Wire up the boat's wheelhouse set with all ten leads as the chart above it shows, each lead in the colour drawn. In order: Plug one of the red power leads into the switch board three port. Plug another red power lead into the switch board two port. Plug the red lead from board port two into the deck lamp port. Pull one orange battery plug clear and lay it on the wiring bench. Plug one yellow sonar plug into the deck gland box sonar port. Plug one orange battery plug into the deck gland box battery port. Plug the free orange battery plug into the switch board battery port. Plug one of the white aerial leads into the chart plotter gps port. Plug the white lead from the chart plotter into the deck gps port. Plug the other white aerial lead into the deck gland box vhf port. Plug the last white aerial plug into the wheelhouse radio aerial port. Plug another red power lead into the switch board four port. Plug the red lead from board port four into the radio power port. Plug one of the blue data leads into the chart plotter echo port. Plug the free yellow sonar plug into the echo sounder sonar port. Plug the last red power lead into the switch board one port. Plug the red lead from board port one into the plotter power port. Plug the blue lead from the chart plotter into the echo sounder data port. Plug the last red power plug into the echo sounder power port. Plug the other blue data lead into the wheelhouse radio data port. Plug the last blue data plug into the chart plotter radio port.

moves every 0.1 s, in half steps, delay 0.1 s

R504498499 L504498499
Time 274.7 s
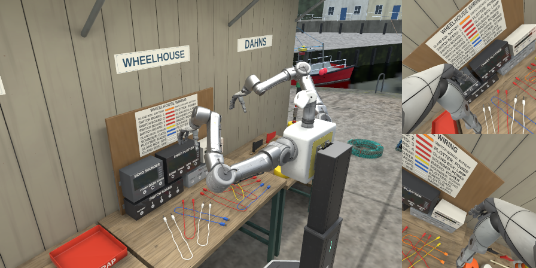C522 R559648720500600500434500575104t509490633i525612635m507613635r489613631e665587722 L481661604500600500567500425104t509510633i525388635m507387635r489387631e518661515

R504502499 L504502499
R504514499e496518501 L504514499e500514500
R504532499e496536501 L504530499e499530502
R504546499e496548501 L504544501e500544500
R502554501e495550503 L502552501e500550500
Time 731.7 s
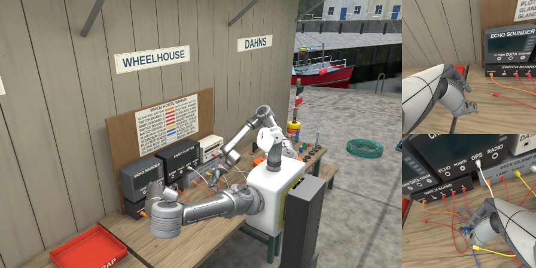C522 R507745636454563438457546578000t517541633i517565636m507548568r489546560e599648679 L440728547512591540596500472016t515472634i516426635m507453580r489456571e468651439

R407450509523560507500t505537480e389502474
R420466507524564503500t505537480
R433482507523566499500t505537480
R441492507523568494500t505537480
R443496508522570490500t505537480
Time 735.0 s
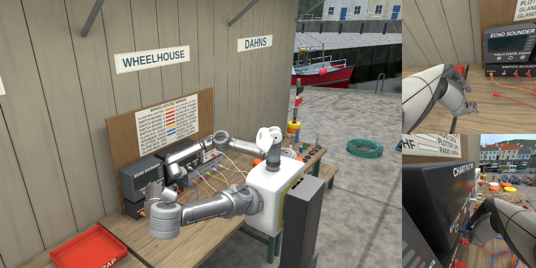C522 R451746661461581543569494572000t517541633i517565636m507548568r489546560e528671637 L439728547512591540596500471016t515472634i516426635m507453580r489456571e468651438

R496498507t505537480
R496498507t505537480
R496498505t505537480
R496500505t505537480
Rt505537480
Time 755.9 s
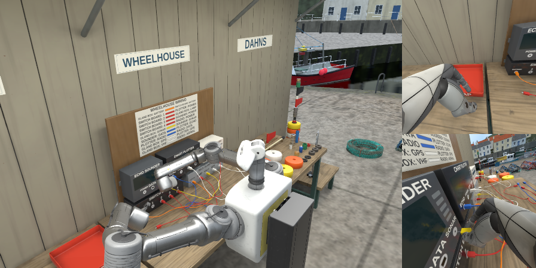C522 R435746639448565556574502567003t516537634i518563635m507549567r489547560e514681619 L413728511512591540596500471016t515472634i516426635m507453580r489456571e442651403

R496498507t502518494
R496500507t502518494
R496498507t502518494
R496498507t502518494
Rt502518494
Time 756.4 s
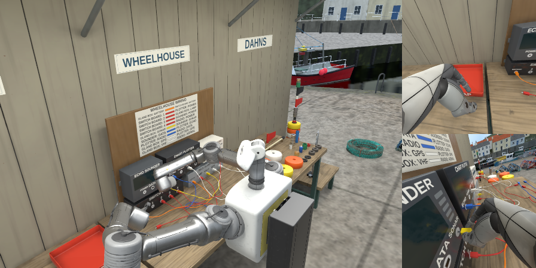C522 R433746641448565556574502567003t516537634i518563635m507549567r489546560e513680618 L413728511512591540596500471016t515472634i516426635m507453580r489456571e442651403

Rt502518494
Rt502518494
Rt502518494
Rt502518494
Rt502518494
R504498501t502518494
Rt502518494
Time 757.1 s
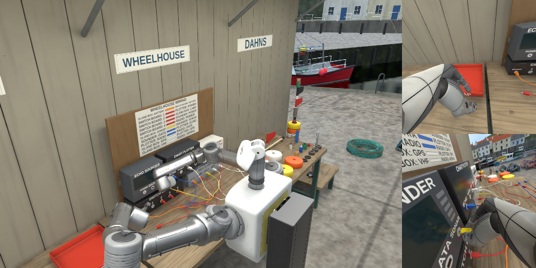C522 R433746641448565556574502567003t516537634i518563635m507549567r489546560e513680618 L413728511512591540596500471016t515472634i516426635m507453580r489456571e442651403

Rt502518494
R504498501t502519494
Rt502519494
Rt502519493
Rt502519493
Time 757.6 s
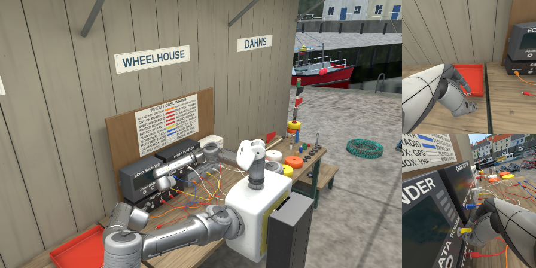C522 R433746641448565556574502567003t516537634i518563635m507549567r489546560e513680618 L413728511512591540596500471016t515472634i516426635m507453580r489456571e442651403

R501498502t502519493
R498498506t502518494
R495500509t502520493i502480492
R492502512t503524490i503476489
R491502514t504528488i505472487
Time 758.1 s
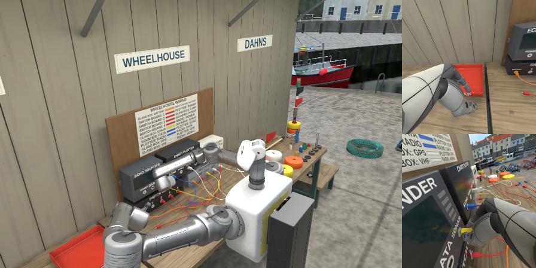C522 R432746642448565556574502567002t516538634i517563635m507549567r489546560e513681618 L414728511512591540596500471016t515472634i516426635m507453580r489456571e442651403

R491500514t504532485i506469484
R492500512t505535483i505465481
R495500511t505538480i507462478
Rt506538480
Rt505538480
Rt505537481
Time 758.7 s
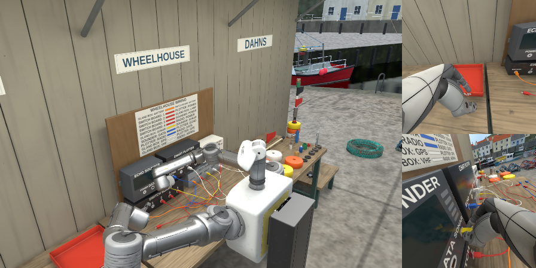C522 R431746643448565556574501567001t517539633i517563635m507549567r489546560e512681617 L414728511512591540596500471016t515472634i516426635m507453580r489456571e442651403

Rt505537481
Rt504532485i507466483
R498500508t501514495i502485494
R501498502t500500499i500501500
R502498501t500499500
Ri500501500
hold
Rt500499500i500502500
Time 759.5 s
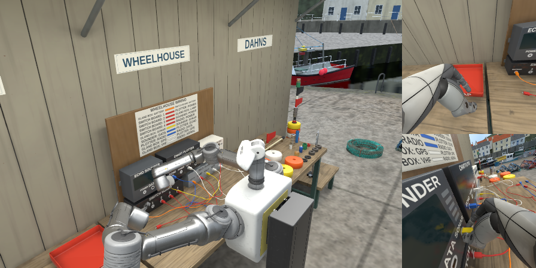C522 R430746643448565556574501567005t516536634i517565635m507549568r489546560e512681617 L413728512512591540596500471016t515472634i516426635m507453580r489456571e442651403

R510488495t499494500i499506500m500500502r500499502
R516480490t498490500i499509499m500499504r500499505
R524468482t499493500i499507500m500498508r500499506
R531460474i500503500m500499505r500499506
R547456464m500499507r500499505e512456510
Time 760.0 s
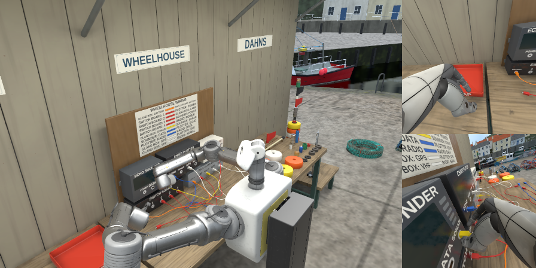C522 R435740639448564556574502567017t515528634i516574635m507547574r489545566e515676620 L413728511512591540596500471016t515472634i516426635m507453580r489456571e442651403

R565458457500504500500m500500506r500498505e513432504
R585472469500512500500m500499504e509426497
R601492491499522498500m500500502e513434498
R612508511495528496500e515440498
R617514521495532494500e516452501
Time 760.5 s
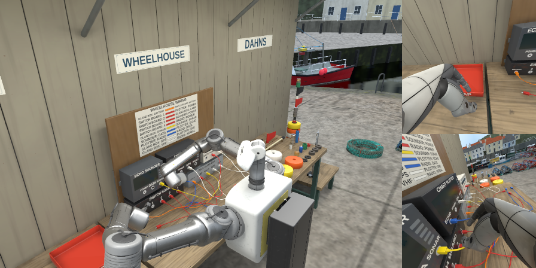C522 R457735634455565561582502558017t515528634i516574635m507547579r489543571e520658621 L413728511512591540596500471016t515472634i516426635m507453580r489456571e443651403

R618518526495534494500e522466509
R616522529495536496500e530490524
R615526533495536496500e541508538
R615528535495536496500m500500501
R615528535495534496500
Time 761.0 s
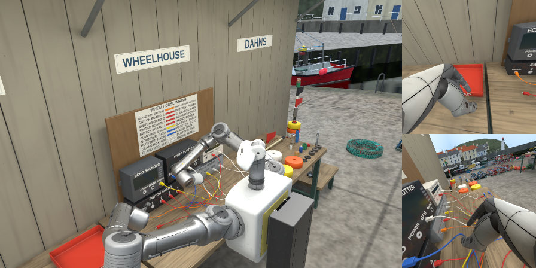C522 R488742642476568569595501531017t515528634i516574635m507547580r489543571e530655628 L413728511512591540596500471016t515472634i516426635m507453580r489456571e443651403

R613526535494534498500
R615526535496536499500
R613528533496536499500
R611532532496534499500
R612536530494532498500
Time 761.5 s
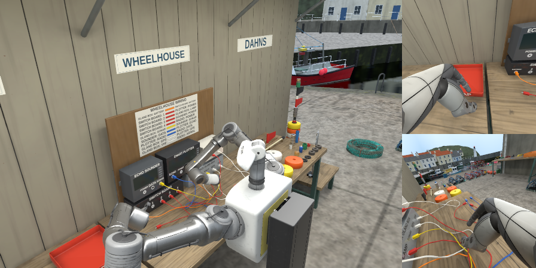C522 R517749650498571570600502501017t515528634i517574635m507547580r489543571e547660640 L413728511512591540596500471016t515472634i516426635m507453580r489456571e443652403

R612536530494532498500
R610536530496532499500
R610536530496532499500e570518524
R611536528496530501500
R609538527496530501500e584524519
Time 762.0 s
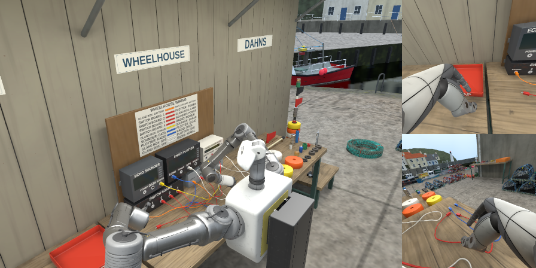C522 R544758658516574566597500475017t515528634i517574635m507547580r489543571e563664646 L414728511512591540596500471016t515472634i516426635m507453580r489456571e443652403

R609542527496530501500
R604550530496530501500
R602556529496528501500
R587552523498524501500
R570542517498520501500
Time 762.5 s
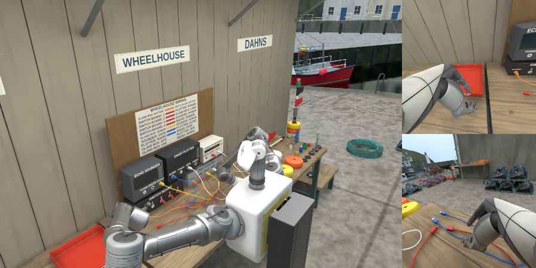C522 R574773665533576556586500449017t515528634i517574635m507547580r489543571e586672650 L414728512512591540596500471016t515472634i516426635m507453580r489456571e443652403

R543524509499512502500
R518508501
hold
hold
R500498500
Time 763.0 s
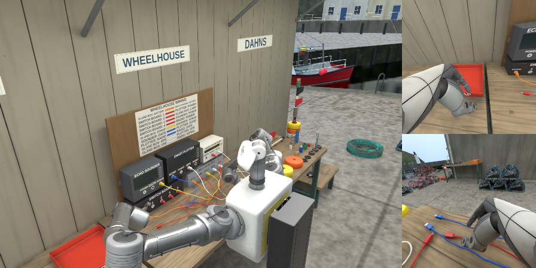C522 R580776666536577553583500444017t515528634i517574635m507547580r489543571e589674650 L414728511512591540596500471016t515472634i516426635m507453580r489456571e443652403

hold
R507502504500498500500t500501501i500498500
R518510516500490500500t500500501i500499500
R527520527500484500500t501512497i502487497m500500498r500501499
R529532530500486500500t500502500i499498500m499500500r500501500
R522538524500490500500t500507499i500495499
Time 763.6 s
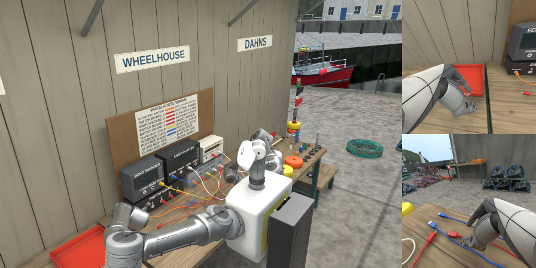C522 R583780671532577556587500451008t516533633i518567634m507547579r489544571e591676650 L414728511512591540596500471016t515472634i516426635m507453580r489456571e443652403

R511536512t501518495i502485495m500500498r500500498
R505528506t500498501i500502501m500500501r500499501
R503516505m500500501
R508508509i498512503
R512504514
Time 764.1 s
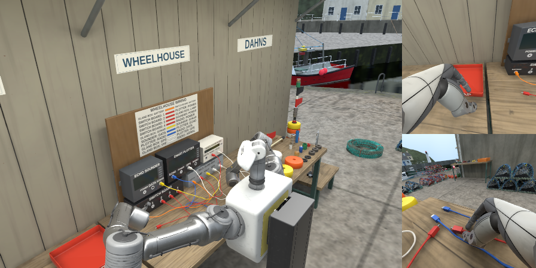C522 R586787674530577557588500453007t516534634i517568635m507547580r489543571e590680650 L413728512512591540596500471016t515472634i516426635m507453580r489456571e443652403

R514502521t500502500i500497500
R514504523t501504500
R511504520
hold
Rt501515495i502484494m500500498r500501498
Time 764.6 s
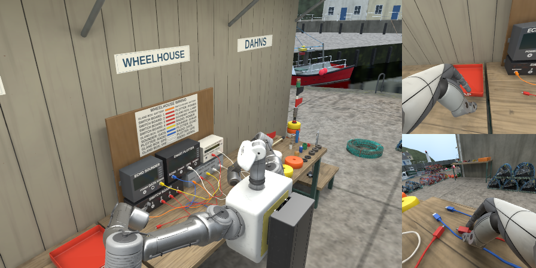C522 R588788679530577557589500454004t516537634i517567636m507547580r489543572e591680650 L413728511512591540596500471016t515472634i516426635m507453580r489456571e442652403

Rt503529487i505470486m500500496r500500497
Rt504537481i507463480r500500497
Rt503529488i505471487m500500497r500500497
R502496499t502520492i503479491m500500497r500500497
R502490499t501515495i502483494m500500497r500500497
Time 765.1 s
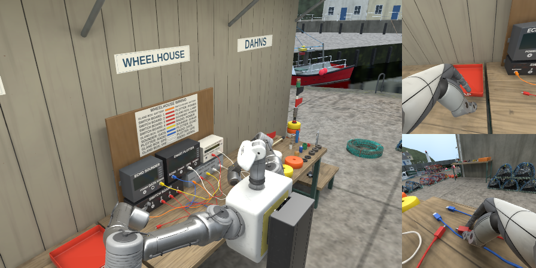C522 R588788679530577557588500453000t517540633i518564635m507547576r489543568e591681650 L414728512512591540596500471016t515472634i516426635m507453580r489456571e443652403

R502482499t501516494m500500497r500500497
R502470499t501516494m500500497r500501497e502474499
R500460500t501516494m500500497r500501497e507470498
R500456500t501516494m500500497r500501497e511472497
R502462499t501516494m500500497
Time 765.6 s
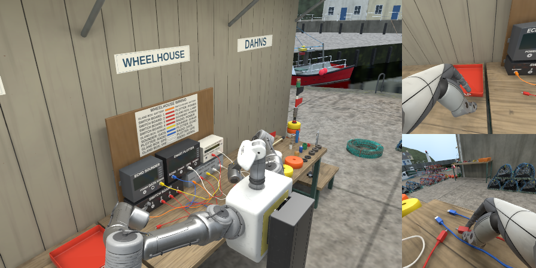C522 R588781679530577557589500454001t517539633i518565635m507547572r489544563e594674649 L414728512512591540596500471016t515472634i516426635m507453580r489456571e442651403

R502480499t501516494m500501497r500501498
Rt501516494
Rt501516494r500502499
Rt501516494m500501499
Rt501516494
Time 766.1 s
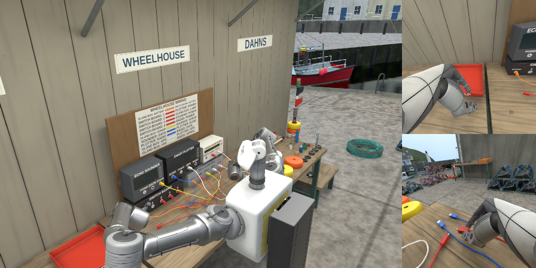C522 R588778679530577557589500453001t517539633i518564635m507548568r489546561e595673649 L414728512512591540596500471016t515472634i516426635m507453580r489456571e442651403

Rt501516494
R501498498t501516494
R499498498t501516494
Rt501516494
Rt501516494
R502498499t501516494
R503498497t501516494
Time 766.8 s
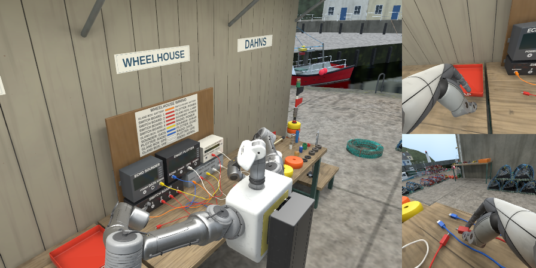C522 R588777679530577557588500453002t517539633i518564635m507549568r489547560e595673649 L414728512512591540596500471016t515472634i516426635m507453580r489456571e442651403

R505508491500506500500t501516494
R505522483500514500500t501516494
R506536479500518500500t500516494
R506540479500518500500t500514495i502485494
R505534485499512502500t500506498i501494498
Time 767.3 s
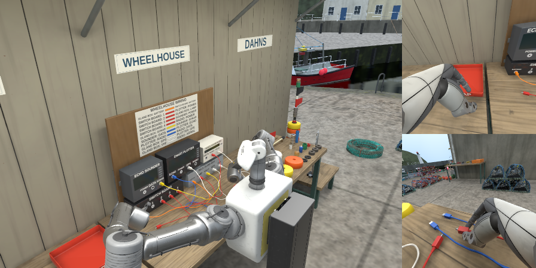C522 R589783676536576554583499445002t517539633i518564635m507549568r489547560e593677650 L414728512512591540596500471016t515472634i516426635m507453580r489456571e442651403

R502522492t500499500i500501500
R501510496
Ri500501500
Rt500499500
Rt500498500i500502500
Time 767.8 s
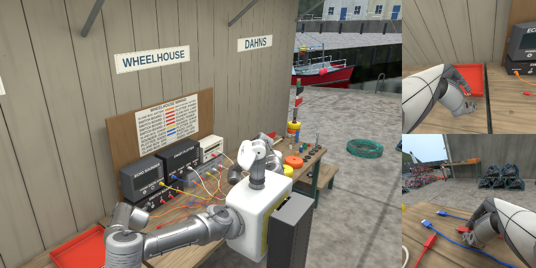C522 R590787674537577552581500442005t516537633i518567635m507549568r489547560e592681650 L414728511512591540596500471016t515472634i516426635m507453580r489456571e442651403

Rt500497500i500503500
hold
Rt499497500i499501500m500500502r500498504
Ri499501500m500499506r500497507
Rt500498501r500497507
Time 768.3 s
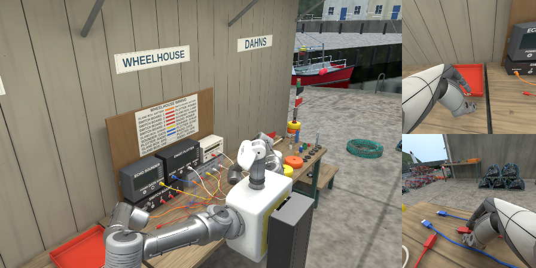C522 R590787674537577552581500442010t516533634i517570635m507548570r489545564e592681650 L414728512512591540596500471016t515472634i516426635m507453580r489456571e442651403

Rt500498501m500499508r500499506
Rm500500505r500500504
R504500501500498500500m500501504r500500503
R505502504500496500500t500501500m500500504r500500502
R505502504500494500500t501505500i500496500
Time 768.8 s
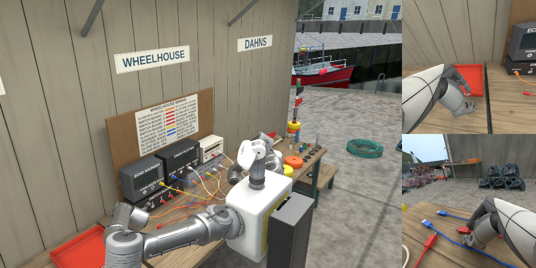C522 R590787674537577552582500443012t515531634i517570635m507548577r489543571e592681650 L414728511512591540596500471016t515472634i516426635m507453580r489456571e442651403

R505502504501492498500
R506502502t501505500i500495500
R504502499500498500500t500502499i500498499
Rt501514496i502486496m500500498r500500498
Rt503528489i505473489m500500496r500500497
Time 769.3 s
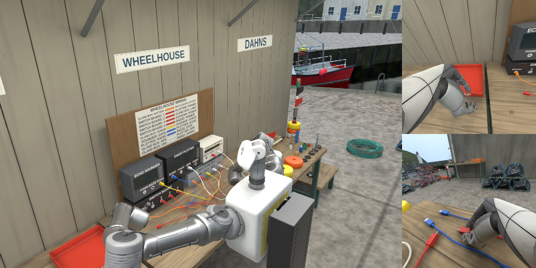C522 R590788675535577554584500446003t516537634i517565635m507547580r489544571e592681650 L414728511512591540596500471016t515472634i516426635m507453580r489456571e442651403

Rt505540480i508463480r500500497
Rt505539480m500500497r500500497
R502496501t504536482i507467482m500500497r500500497
R502488501t504536482i507466481m500500497r500500497
R501476498t503531486i506470485m500500497r500501497
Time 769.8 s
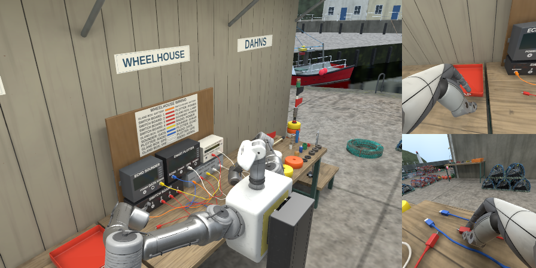C522 R591787675535577554584500446000t517539633i517563635m507548574r489544566e593680650 L414728512512591540596500471016t515472634i516426635m507453580r489456571e442651403

R501464498t502523491i504477490m500500497r500501497
R501456498t501517494i503484494m500500497r500501497
R502456499t501517494m500500497r500501497
R501470498t502517494i497483493m500500497r500501497
Rt502518494m500501497r500501498
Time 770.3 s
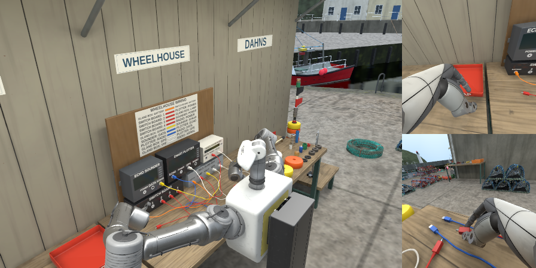C522 R591778675535577554584500446001t517538634i519563635m507548570r489545561e597673649 L414728511512591540596500471016t515472634i516426635m507453580r489456571e442651403

R500498500
hold
R501496498
R491478489500498500500
R476452476500494500500
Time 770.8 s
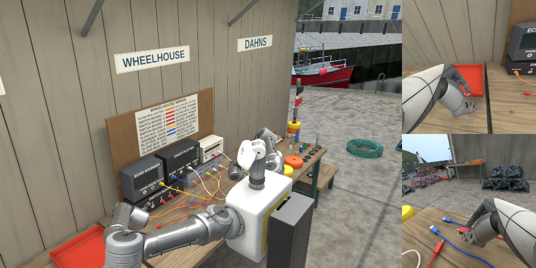C522 R590776675534577554585500447002t516538634i518563635m507549568r489546560e597672649 L414728512512591540596500471016t515472634i516426635m507453580r489456571e442651403

R463428464500490500500e495454494
R453410454500486500500t503522492i502480492r500501500
R446404450500486500500t504527489i503476489
R445406448501486498500t504530487i505472487
R437420441501482498500t505534484i506469484
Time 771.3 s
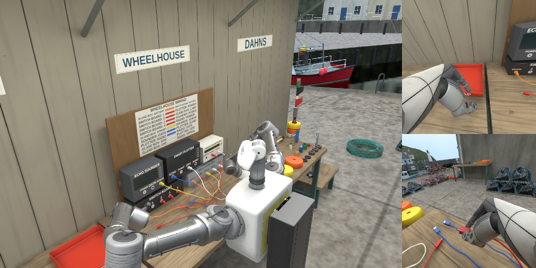C522 R577754663527577558590500457001t517539634i521563635m507549568r489547560e597659647 L414728511512591540596500471016t515472634i516426635m507453580r489456571e442651403

R426436433501478498500t506536481i504465480
R420448427500476500500t506538480i506463479e429476499
R418452425500476500500t506538480i507464479e418476496
R417454424500474500500t506537480e409474491
R418456425500474500500t506537480e397464481
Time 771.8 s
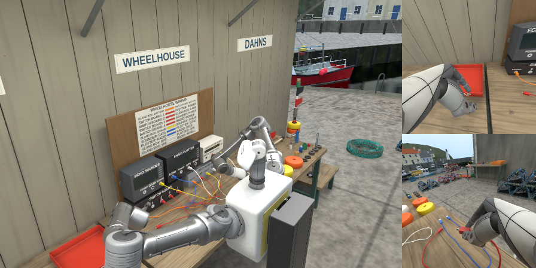C522 R557741647515577563597500476000t517539634i518563635m507549568r489547560e585653646 L413728512512591540596500471016t515472634i516426635m507453580r489456571e442651403

R418460425500474500500t506537480e387462472
R417468424498474499500t506537481i507463479e379458459
R412486425498472499500t506537481e376470454
R410500426500470500500t506537481e375492451
R407510428500470500500t506537480e380504449
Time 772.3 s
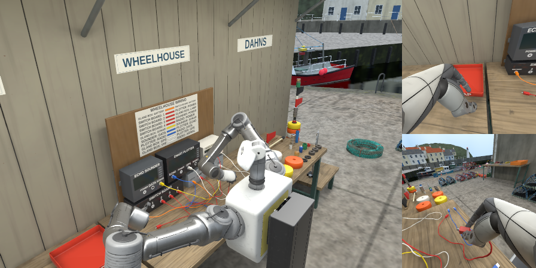C522 R531733625498576565600500504000t517539634i518563635m507549568r489547560e549644635 L413728511512591540596500472016t515472634i516426635m507453580r489456571e442652403

R409514428498470499500t506537480e379492430
R409514428498468501500t506537480e391492425
R409512428498468501500t506537481e407504430
R407518434498470501500t506537481
R407526442499470502500t506537481
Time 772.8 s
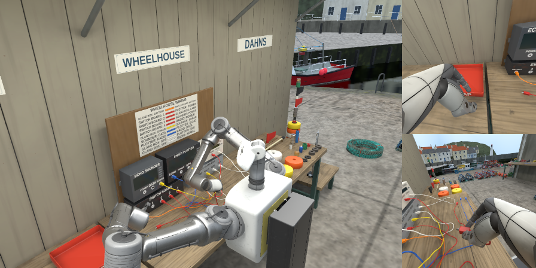C522 R505737607481577561595499531000t517539633i518563635m507549568r489547560e522645617 L413728511512591540596500472016t515472634i516426635m507453580r489456571e442651403

R403538454499470502500t506537481
R401546461499470502500t506537481
R402550466498470501500t506537481
R401550468498470501500t506537481
R402550472499472502500t506537481
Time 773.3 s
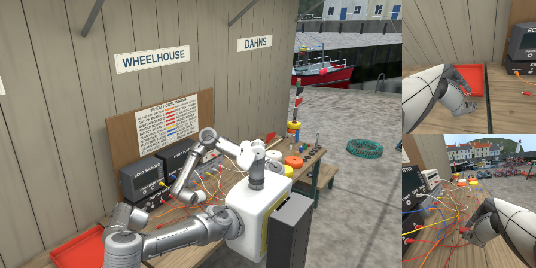C522 R478749596466577554584499554000t517539634i518563635m507549568r489547560e506655603 L413728511512591540596500471016t515472634i516426635m507453580r489456571e442651403

R401550480499472502500t506537481
R405552504499474504500t506537481e475554478
R408554533499478504500t506537481
R410556554499482502500t506537481
R412554561499482502500t506537481
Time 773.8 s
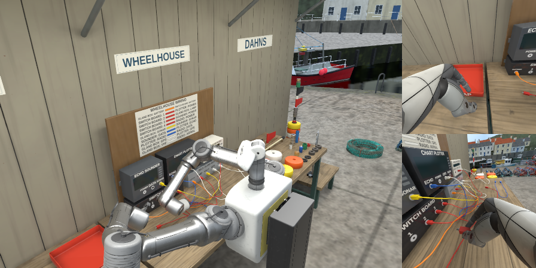C522 R452764598456577546571499570000t517539634i518563635m507549568r489547560e499669596 L413728511512591540596500472016t515472634i516426635m507453580r489456571e442651403

R415548566499486502500t506537481
R417542573499490502500t506537481
R423540579t506537481
R432538578t506537481
R448534561t506537481
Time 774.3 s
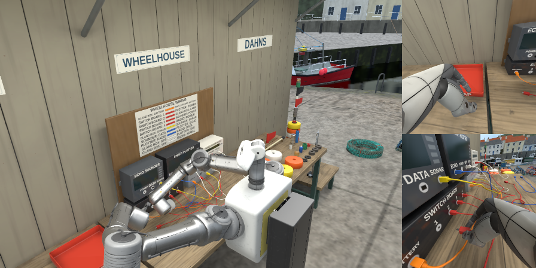C522 R430776615453577542566500575000t517539634i518563635m507549568r489547560e498684594 L413728511512591540596500472016t515472634i516426635m507453580r489456571e442651403

R466526544t506537481
R484514524t506537481
Rt506537481
R505498506t506535482i507464480
Rt504528488i505471486m500500499r500500499
